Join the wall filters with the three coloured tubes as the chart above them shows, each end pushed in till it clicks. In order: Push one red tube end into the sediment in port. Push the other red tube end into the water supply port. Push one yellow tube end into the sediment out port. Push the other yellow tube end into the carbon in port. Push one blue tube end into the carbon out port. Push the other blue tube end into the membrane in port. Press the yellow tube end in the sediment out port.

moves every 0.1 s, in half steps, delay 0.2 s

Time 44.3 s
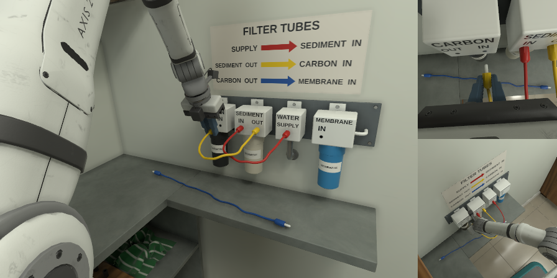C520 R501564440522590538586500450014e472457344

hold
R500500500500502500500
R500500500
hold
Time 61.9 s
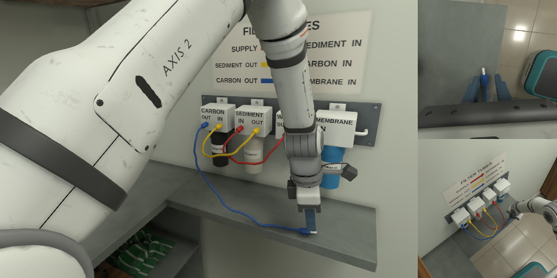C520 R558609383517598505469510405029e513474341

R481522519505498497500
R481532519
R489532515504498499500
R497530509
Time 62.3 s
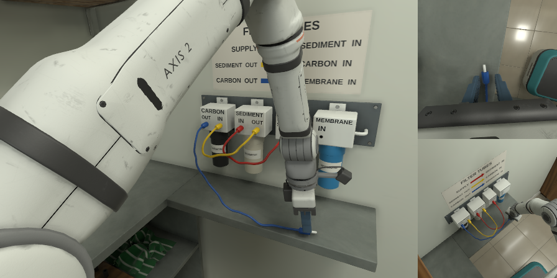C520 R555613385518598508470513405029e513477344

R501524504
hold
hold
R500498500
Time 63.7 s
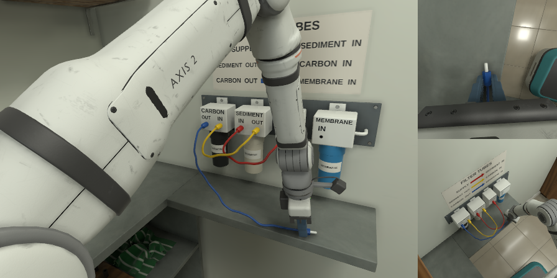C520 R555618387518598509471514405014e514480346

R498454487500484500500
R503458486498476499500
R506458489498468499500
R506456494498464499500
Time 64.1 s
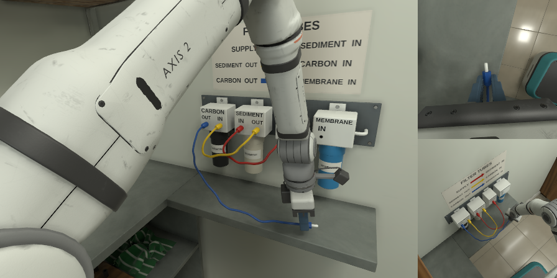C520 R555610385517598511482514403014e512474341

R506450500496464501500
R505448504496464501500
R506448508496462501500
R506448508496462501500
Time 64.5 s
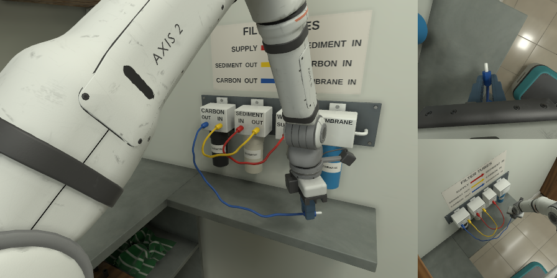C520 R556599384514598512508511401014e510467336

R505450510496462501500
R505450510496464499500
R505452510496464499500
R506450513496462499500
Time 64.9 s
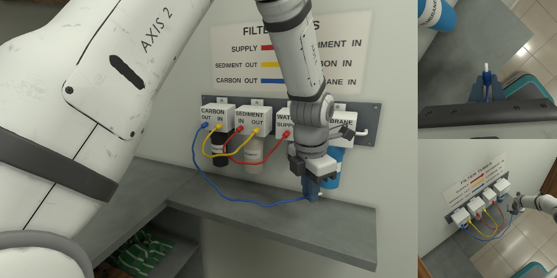C520 R557589386511599513535508407014e507463333

R508450513496462499500
R508450513496464499500
R509450516497464497500
R511452518497462497500
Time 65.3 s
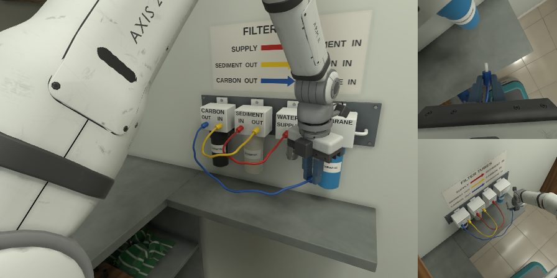C520 R559578389508599513559505419014e505460330

R513452523497462497500
R514452526497464497500
R518458534497470497500
R521466539497476497500
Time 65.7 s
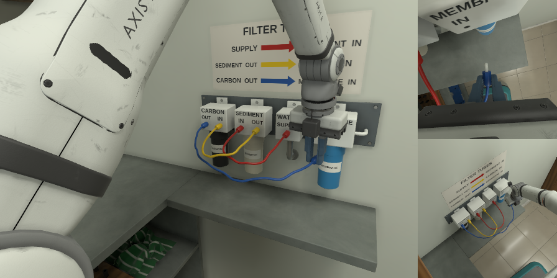C520 R561568393507599512579502439014e504458329

R523480537498484499500
R519492530500492500500
R511498516
hold
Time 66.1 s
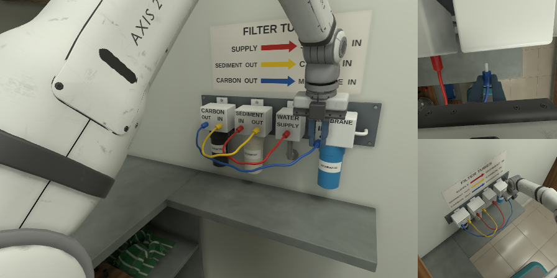C520 R565563401507599512586500449014e506462333

R500498500
hold
R502500501500500500504
R503500505
R506500508
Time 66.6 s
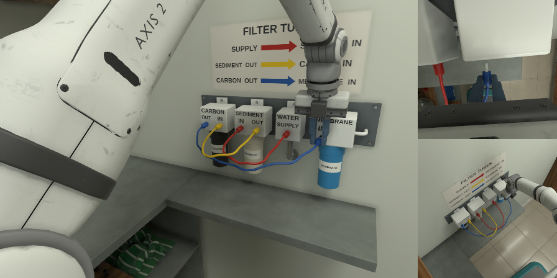C520 R566562402507599512586500449014e506462333

R507500511
R507500511
R507500511
R506500513
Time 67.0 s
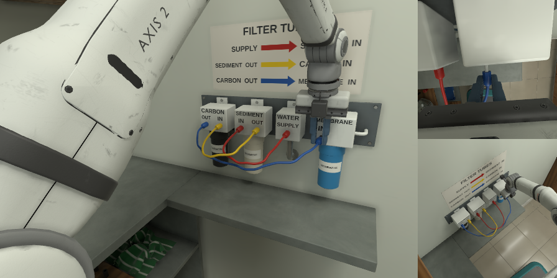C520 R567563404507599512586500449015e507464335

R508500515
R513500519
R515500524503500497500
R515500524
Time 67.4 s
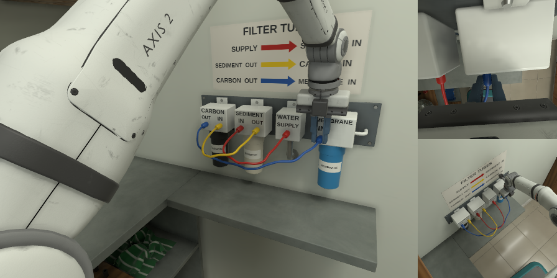C520 R568563406507599511586500449015e508467337

R518500529506500496500
R521502532
R518500529
hold
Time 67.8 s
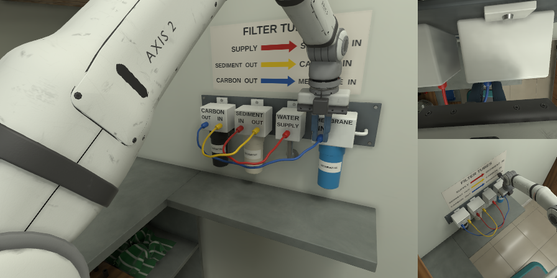C520 R570563408507599511586500449015e510469338

R513500523
R508500513
R503500505506500496500
R500500500503500499500
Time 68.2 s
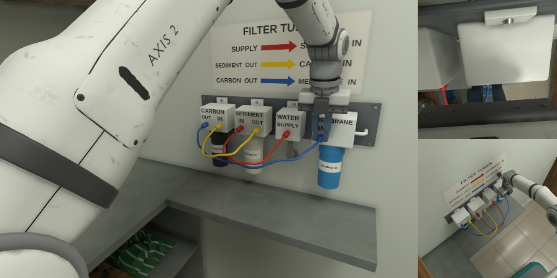C520 R570563408506599510586500449015e509469338

R499500497
hold
hold
R498500499500500500514
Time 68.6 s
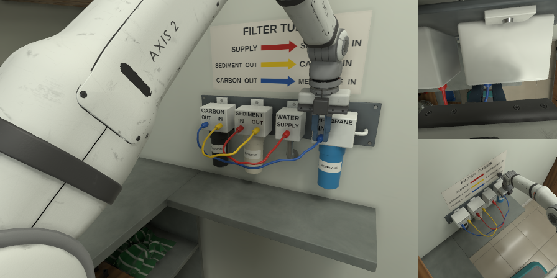C520 R570563408507599512586500449015e509468337

hold
hold
hold
hold
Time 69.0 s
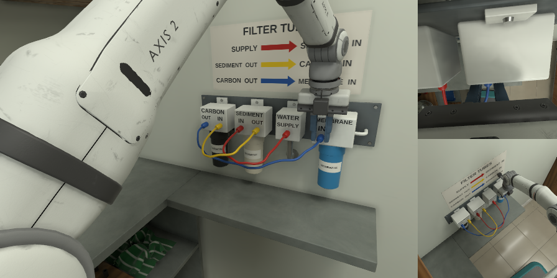C520 R569563408507599512586500449029e509468337

hold
R497478495
R492454491
R481442494501500498500
R468448502499500497500
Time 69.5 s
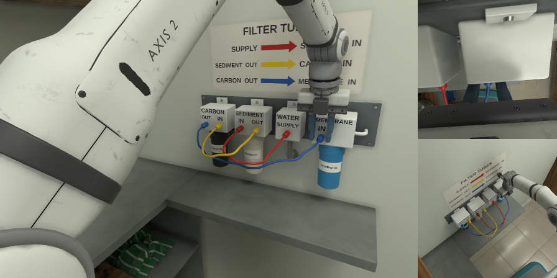C520 R569560408507599512586500449029e507465336

R449468521497500495500
R433486536496500492500
R421498547497500490500
R418500550497500490500
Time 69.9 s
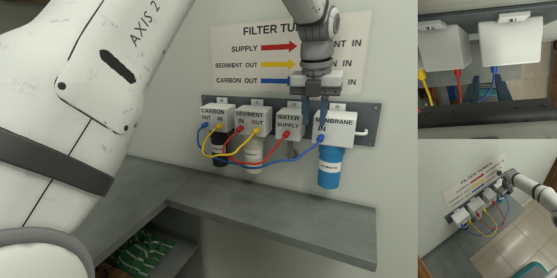C520 R561551410510599511586497449029e500460335

R415502551495500490500
R417502552495500490500
R420504549497500490500
R430506544499500491500
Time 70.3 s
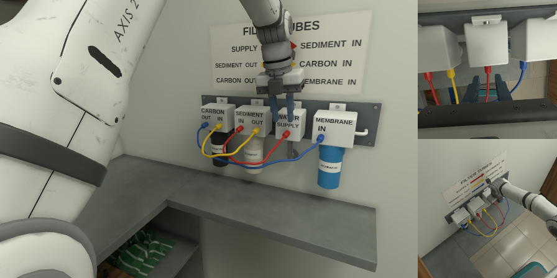C520 R543551420517598508586489449029e490459341

R452520535498500493500
R475534523
R496540513
R504538506
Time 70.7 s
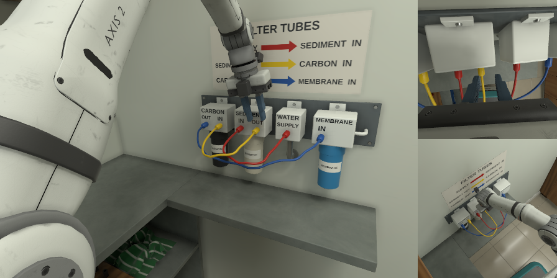C520 R530554429523597506585483450029e485462346

R508534503
R508530503
R506518502
R502506501
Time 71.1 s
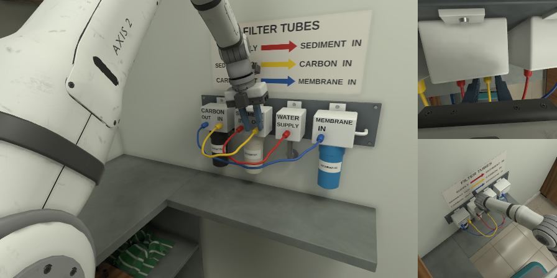C520 R531562430523597506585483450029e486466349

hold
R501500498501500498471
hold
R500498500
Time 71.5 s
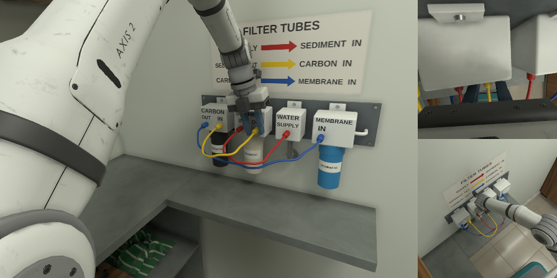C520 R531564431523597506585483450029e487466350

hold
R500498500
R500498500500500500500
hold
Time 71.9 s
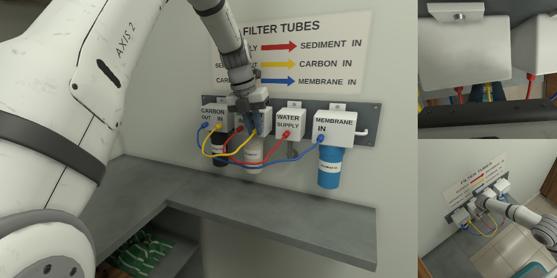C520 R532564430524597506585483450015e486466350

R503498505
R506498508
R508498513
R509500516
R513500519505498497500
hold
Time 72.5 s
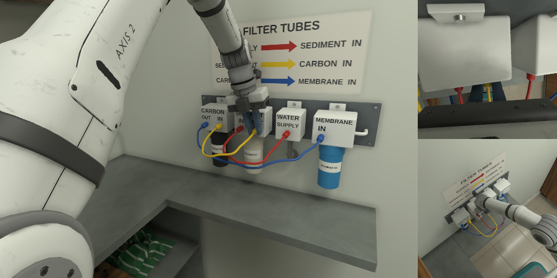C520 R532564430523597505585483450015e487467351

R511500516
R507500511503500497500
R506498508
R503498503503500499500
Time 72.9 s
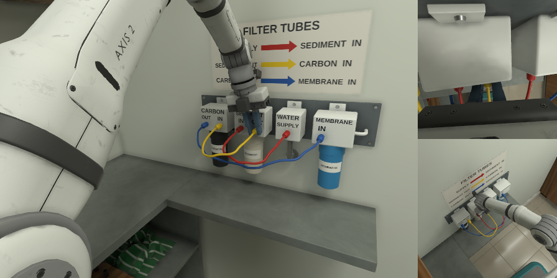C520 R532564431523597505585483450015e487467350

hold
hold
R503498503503500499513
hold
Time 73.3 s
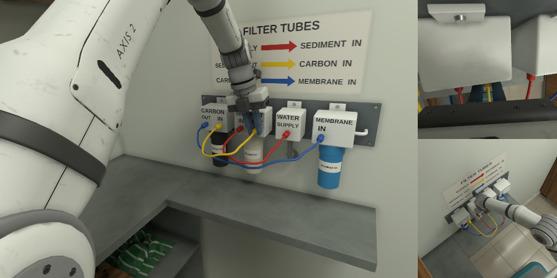C520 R532564431523597505585483450015e487466350

hold
hold
hold
hold
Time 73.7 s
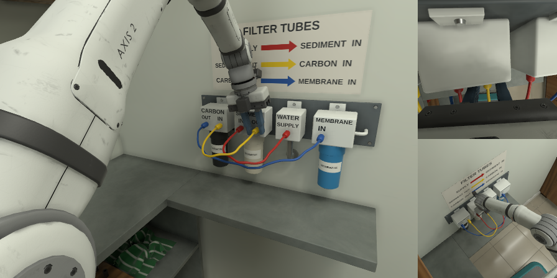C520 R532564431524597506585483450028e487466350

R492480493
R480458483
R468440464
R461436447
R457436435
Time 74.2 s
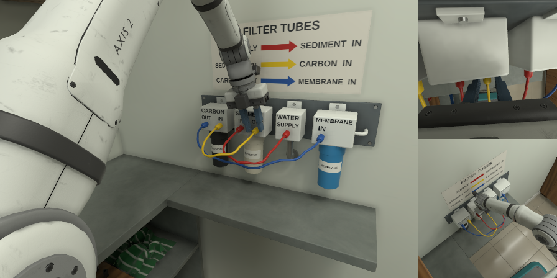C520 R529558428524597506585483450028e484460345

R456442430
R465456442
R476472458
R488486479
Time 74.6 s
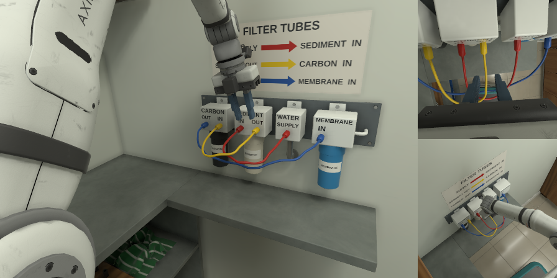C520 R520545415524597507585483450028e477449331

hold
hold
hold
hold
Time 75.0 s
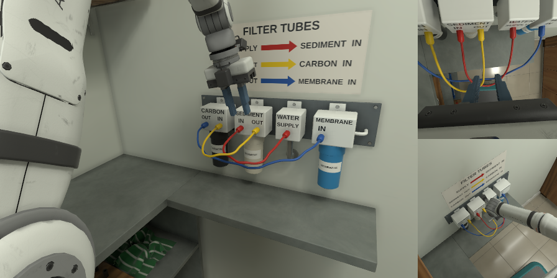C520 R518543411524597507585483450028e476447328

R500500500
hold
hold
hold
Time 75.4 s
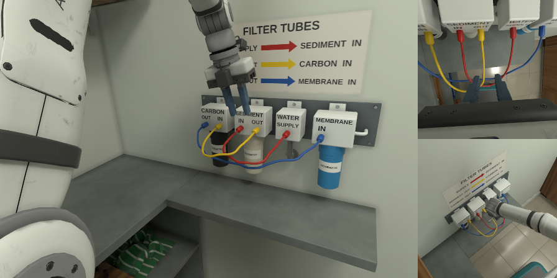C520 R518543411524597506585483450028e476447328

hold
hold
hold
hold
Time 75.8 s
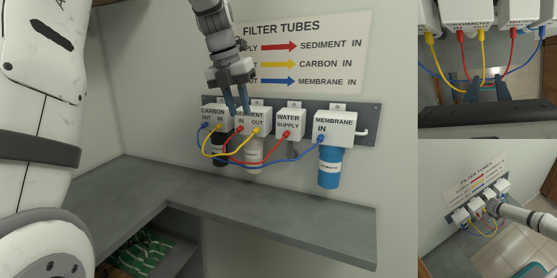C520 R518543411524597506585483450028e476447328

done
